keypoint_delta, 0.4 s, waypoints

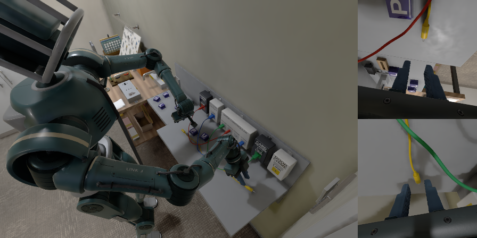R 204 766 362, 38 87 -32, 65 0 76, 27. L -70 739 728, -21 86 46, -90 1 -43, 27. Base. Camera 821, -8 71 70, 99 11 0

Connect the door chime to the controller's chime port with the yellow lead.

R500500500500501500500501500 L506529496490501486484501497 B500500500
